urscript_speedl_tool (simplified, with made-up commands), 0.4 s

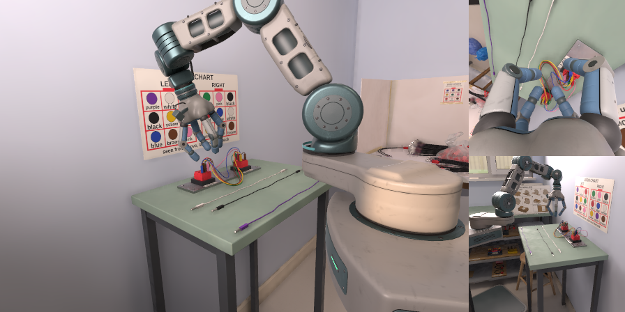R -76 133 741, 32 93 16, -49 2 87, 34, tips 0 -27 157, 53 0 158, 0 26 157, -26 0 157. Base. Camera 1120, -1 22 98, 100 4 0

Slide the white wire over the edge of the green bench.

speedl(in_tool([0.038, -0.143, 0.088, 0.28, -0.25, 0.67]), a=5)
rq_move(197)
set_thumb([0.000, 0.000, 0.000])
set_index([-0.039, 0.000, -0.002])
set_middle([0.000, 0.000, 0.000])
set_ring([0.000, 0.000, 0.000])
set_base([0.000, 0.000, 0.000])
